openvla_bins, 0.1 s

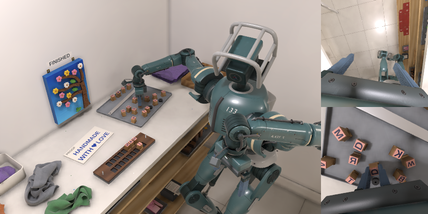R -124 -27 1879, 1 81 59, -13 -58 80, 21. L 213 224 984, 1 81 59, -48 -51 71, 110. Base. Camera 1927, -1 -81 -59

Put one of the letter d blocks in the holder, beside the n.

128 121 119 128 128 128 30 128 128 128 128 128 128 255 128 128 128
